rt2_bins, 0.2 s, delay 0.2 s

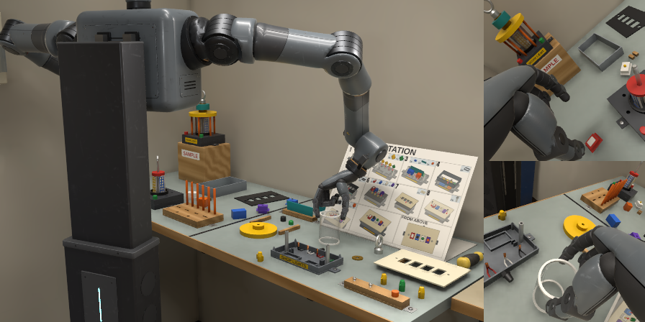R 329 -434 90, -31 -4 -95, 0 100 -5, 35, tips 16 11 124, 27 81 125, 6 44 72, -13 40 64. L 513 380 219, 0 -1 -100, -88 47 0, 40, tips 17 -7 123, 27 -85 125, 6 -43 74, -13 -40 67. Base. Camera -1152 -834 581, 89 41 -21, 42 -91 -1

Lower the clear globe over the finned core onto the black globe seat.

0 132 145 148 128 128 123 203 128 128 128 128 128 128 128 128 127 128 128 127 128 128 128 128 128 128 149 128 128 128 128 128 128 128 128 128 128 128 128 128 128 128
